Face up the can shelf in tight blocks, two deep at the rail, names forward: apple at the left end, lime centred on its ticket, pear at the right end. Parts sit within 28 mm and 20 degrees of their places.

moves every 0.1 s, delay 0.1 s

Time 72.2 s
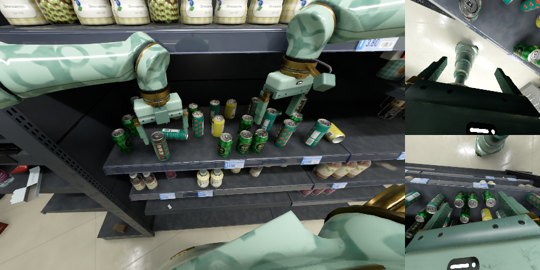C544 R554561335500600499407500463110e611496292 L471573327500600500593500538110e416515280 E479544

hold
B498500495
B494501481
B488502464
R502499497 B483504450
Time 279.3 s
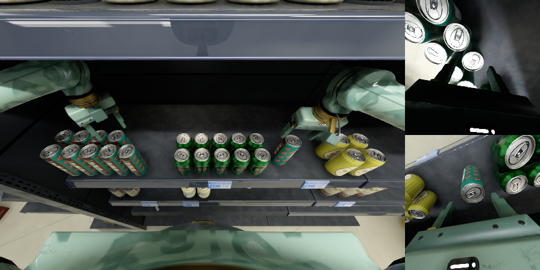C550 R580591326503598521400501507083e632547267 L420588329500600501569499572071e373539273 E500550

hold
hold
R499516499
R499532499
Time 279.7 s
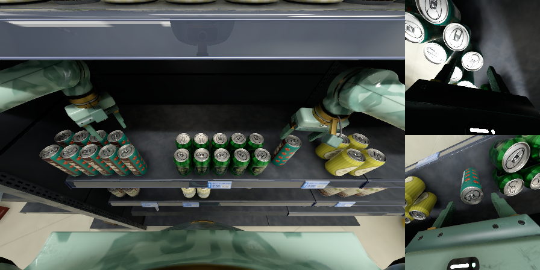C550 R580591326502598520400501507083e632548266 L419588329500600501569499572071e373539273 E500550

R500532499
R500525500
R500516500
R500509499500500500460
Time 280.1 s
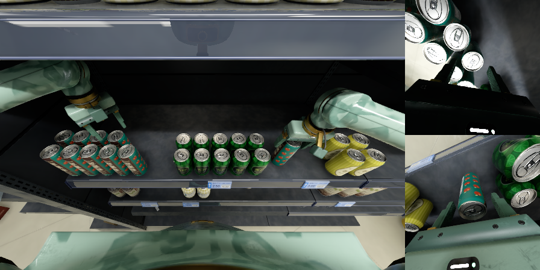C550 R579604325502598520400501507083e632552265 L419588329500600501569499572071e373539273 E500550

R500503499500500500460
R500500499500500500460
R500499500500500500490
R500498500500500500490
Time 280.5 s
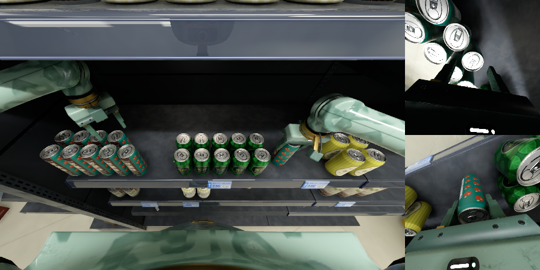C550 R579606325502598519400501507057e632552265 L419588329500600501569499572071e373539273 E500550

R498490503500499500490
R495482509500497500500
R487485520500493500500
R479491530501488500500
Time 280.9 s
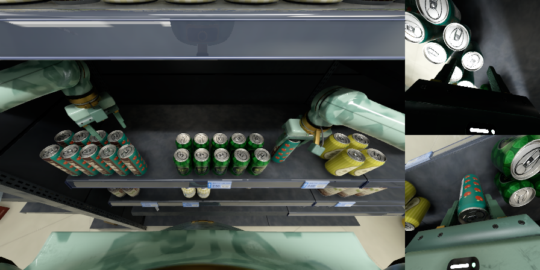C550 R575601332501598519400501499057e629553271 L419588329500600501569499572071e373539273 E500550

R474495536501483500500
R473497538501479500500
R472498533501479500500
R472499525501480500500e474513525
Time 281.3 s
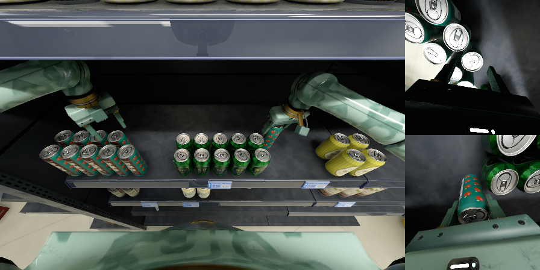C550 R565601345495598519404501472057e618557284 L419588329500600501569500572071e373539273 E500550

R470498519501479500500
R467498514500478501500
R462498510500476501500
R458498508501474500500
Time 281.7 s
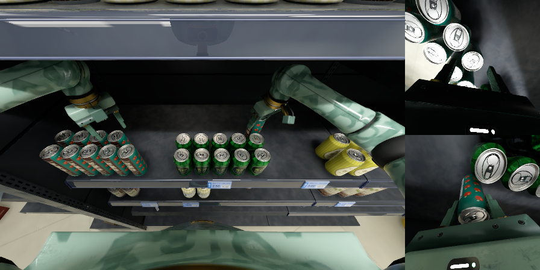C550 R547601353488598515422500437057e606561294 L419588329500600501569500572071e373539273 E500550

R454498507501472500500
R451498505500470500500
R449498505500469500500
R448498505501470501500
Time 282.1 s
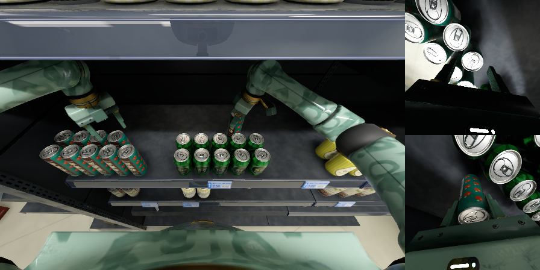C550 R529601355483598508453499412057e590563303 L419588329500600501569500572071e373539273 E500550

R447499505501472501500
R447498506501474500500e448500514
R449498505501478500500
R454499504501483500500
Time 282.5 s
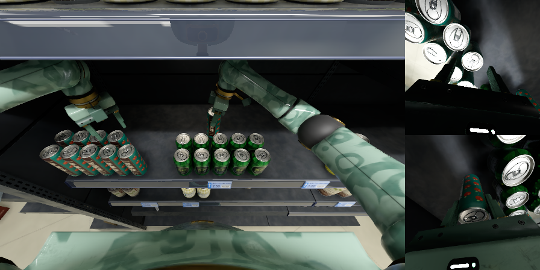C550 R505601357481598501492499400057e568562309 L419588329500600501569500572071e373539273 E500550

R468501503500489501500
R483504501500495501500
R495503501
R500500500
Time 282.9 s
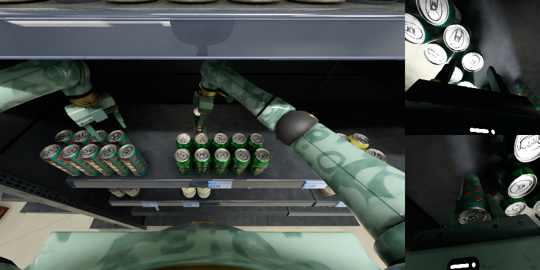C550 R496602358480598499502499400057e558561309 L420588329500600501569499572071e373539273 E500550

R501498499500500500500
hold
R500499499
R500504500
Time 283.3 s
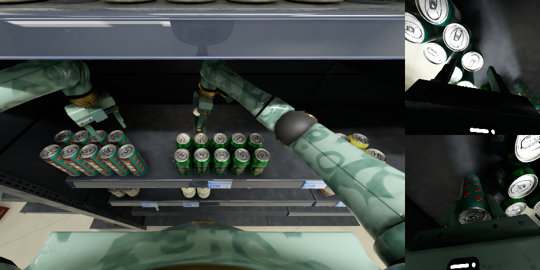C550 R496602358480598499503499400057e558561309 L420588329500600501569499572071e373539273 E500550

R501509500
R501508499
R500504499
R500501499
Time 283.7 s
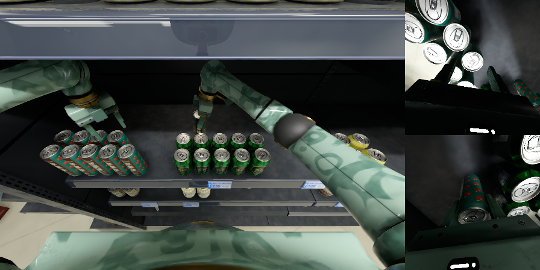C550 R495606358480598499502499400057e557563309 L419588329500600501569499572071e373539273 E500550

R500501499500500500514
hold
hold
hold
R501497500
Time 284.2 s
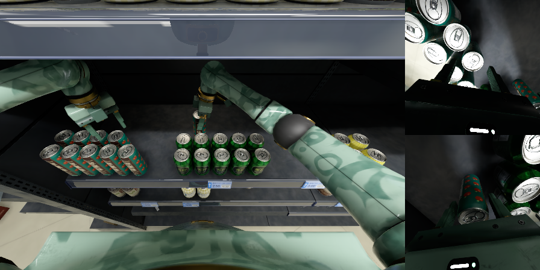C550 R495606358480598499502499400071e557563309 L419588329500600501569499572071e373539273 E500550

R500483500
R500469499
R502464495
R505467490 L502499500
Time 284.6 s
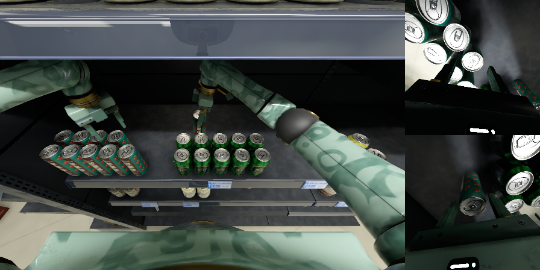C550 R496593357480598499502500400071e559557311 L420588329500600501569499572071e373539273 E500550

R510478479 L514499505
R516489467500500499500 L528499510
R523496456500497496500 L542499515500501500500
R527500447500494493508 L551500518500502500500
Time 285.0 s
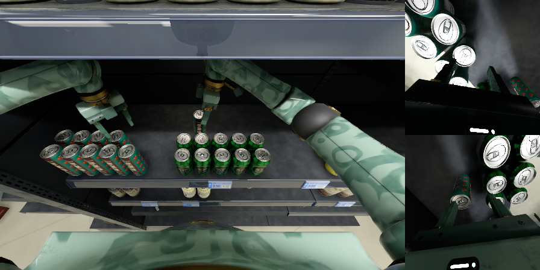C550 R503589345483598500504501400071e572556310 L431588333500600500570500572071e379539282 E500550

R529501443499492490500 L553500519500502500500
R528501443499491489500e529487495 L553499519500502500507e540502535
R527501444500492490500e525486495 L552499519500502500500
R526500446500494492500e525487494 L553500519501502500506
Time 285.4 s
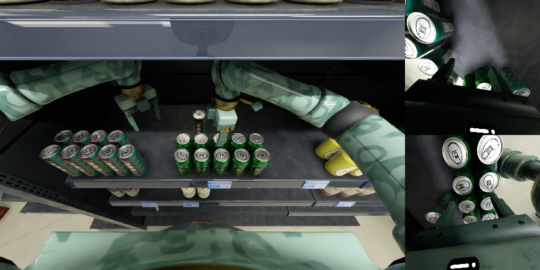C550 R515589321497600501516501401079e586551308 L454588343500600499572501570078e397539298 E500550

R522500456499496495500 L553500520501502500500
R515500469 L554499520501502499500
R507501483 L554500520501502499500
L552500520501502499500
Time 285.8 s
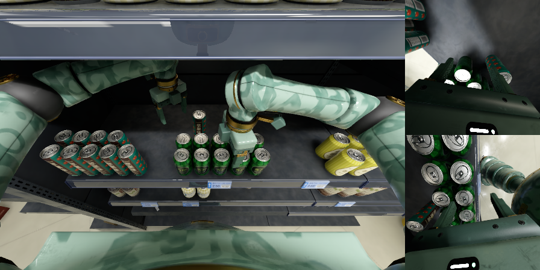C550 R522589307501600501519501402079e592548306 L477588352500600500574500567084e419539309 E500550

R500500499 L546499518
L539500515501501500500
L528503510501501500500
L516505506
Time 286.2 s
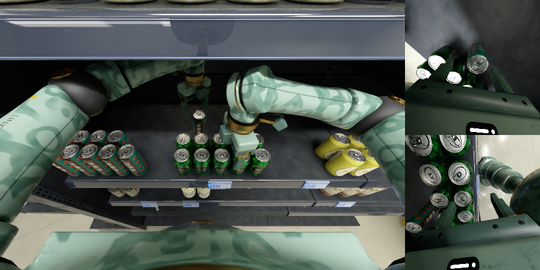C550 R522589307501600500519500402079e592548306 L494589358499600499575501566084e439538312 E500550

L506503503
L500501501
hold
hold
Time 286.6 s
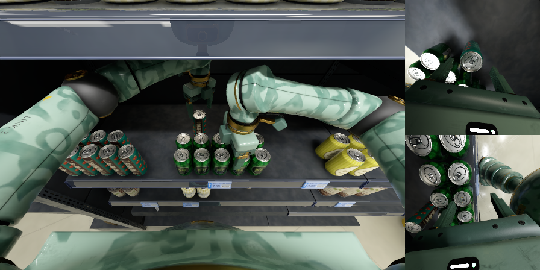C550 R522589307501600500519500402079e593548306 L496590359500600500575500566084e442539312 E500550

hold
hold
hold
R500500499
hold
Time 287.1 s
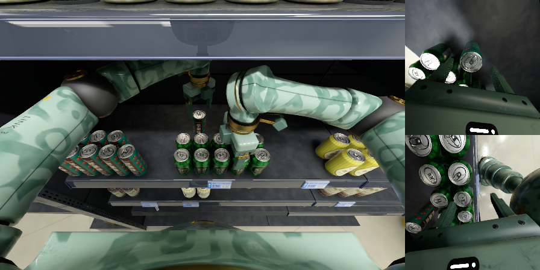C550 R522589307501600500519500402079e593548306 L496590359500600500575500566084e441539312 E500550

hold
hold
L500499499500509500500
L500499499500519500500
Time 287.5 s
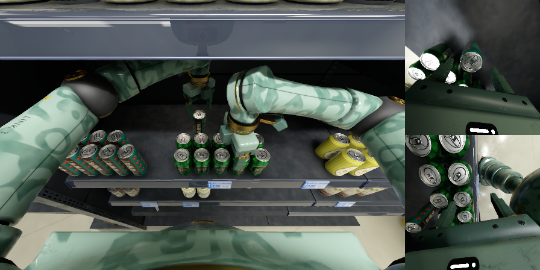C550 R522589307501600500519500402079e593548306 L496590359500600500581500558084e441539312 E500550

L500500499500527500500
L499500499500533500500
L499500500500535500500
L499500500500535500500
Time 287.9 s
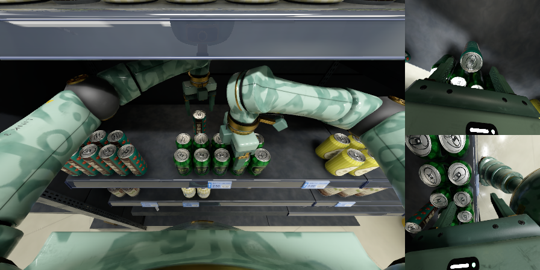C550 R522589307501600500519500402079e593548306 L496590359500600500599500512084e442542311 E500550

L500500499500535500500
L500499499501535500500
L500499499500535500500e503509499
L499500499500535500500
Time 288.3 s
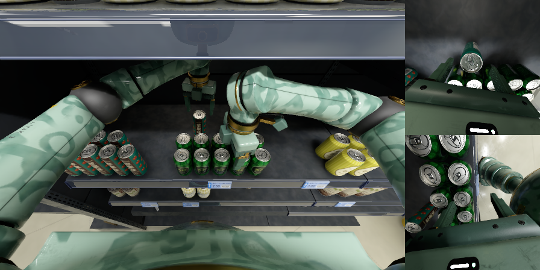C550 R522589307501600500519500402079e593548306 L496590359500600500591500459084e442545311 E500550

L499500500500535500500
L499500499500533500500
L500501499500527500500
L500504499501520500500
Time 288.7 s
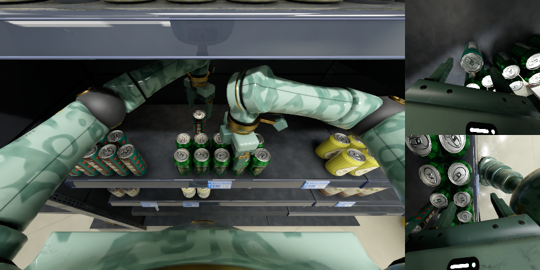C550 R522589307501600500519500402079e593548306 L495590359500600500567500425084e443548311 E500550

L500515499500511500500
L500525500500503500500
L500527500
L500523499
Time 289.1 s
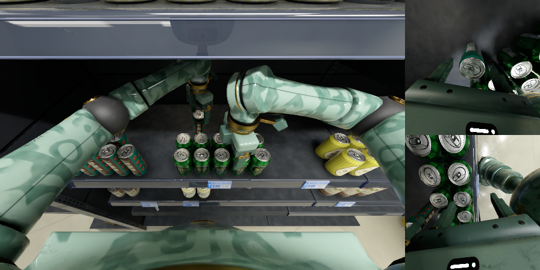C550 R522589306501600500519500402079e593548306 L495601359500600500559500419084e443554310 E500550

L500517499
L500511499500500500460
L500505499500500500460
L500501500500500500460
